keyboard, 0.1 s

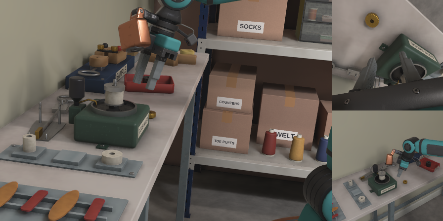R -31 308 1194, -27 95 -14, 62 5 -79, 44. Camera 414, 2 30 95, 100 -7 0

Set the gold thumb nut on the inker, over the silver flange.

> d3 f9 w9 i2 q2 l3
